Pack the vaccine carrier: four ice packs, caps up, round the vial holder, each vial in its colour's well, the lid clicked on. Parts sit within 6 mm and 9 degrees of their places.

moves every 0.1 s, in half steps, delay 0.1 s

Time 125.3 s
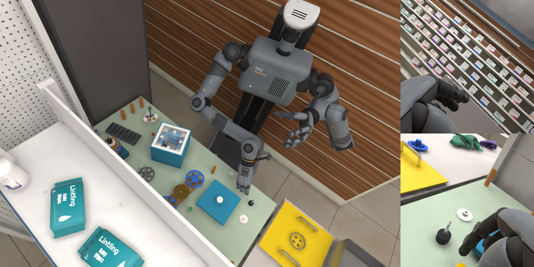C556 R587751347521598492465500406017t517523624i526570625m506544575r487540566e528716444 L587643361400502492492521598096t517513622i529394623m506393625r482393621e699708393

Rt500504500i500494500
Rt500504500i500494500
Rt500504500i500494500
Rt500505500i500494500
Rt500505500i500494500
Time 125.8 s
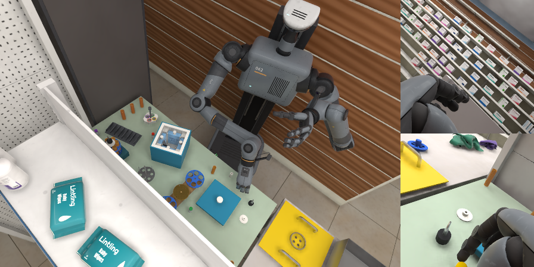C556 R587751347521598492465500406006t517530624i525561625m506544575r487540566e528716444 L587643361400502492492521598096t517513622i529394623m506393625r482393621e699708393

Rt500505500i500493500
Rt500502499i500496499
Rt500506498i499493497m500500498r500500498
Rt501507498m500500497r500500497
Rt501509498i499492497
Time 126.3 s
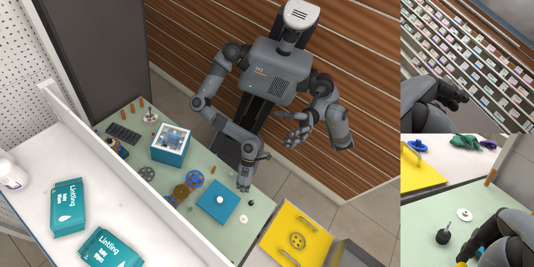C556 R587751347521598492465500406003t516531624i524558625m506544574r487540565e528716444 L587643361400502492492521598096t517513622i529394623m506393625r482393621e699708393

Rt502509498m500500497r500500497
Rt502508498m500500497r500500497
hold
R500496500m500500497r500501497
R498476502500496502500
